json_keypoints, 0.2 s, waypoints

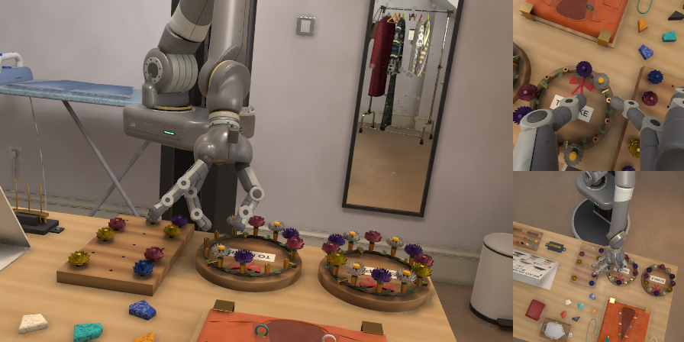R 423 435 99, 39 31 -86, 65 -76 2, 39, tips 0 -32 176, 30 122 160, 0 30 178, -30 125 157. Camera 1175 916 453, -84 -47 -28, -50 86 8
{"arm": {"points": [375.6, 397.2, 202.4, 403.7, 457.5, 98.3, 442.0, 412.4, 99.3], "thumb": [0.0, -32.4, 175.6], "index": [30.3, 121.6, 159.7], "middle": [0.0, 30.1, 177.9], "ring": [-30.3, 124.9, 156.8]}}

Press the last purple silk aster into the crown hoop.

{"arm": {"points": [355.3, 374.6, 199.2, 394.9, 432.1, 97.3, 426.1, 382.0, 98.2], "thumb": [0.0, -32.0, 175.5], "index": [30.3, 125.8, 155.6], "middle": [0.0, 30.2, 177.8], "ring": [-30.3, 125.2, 156.7]}}
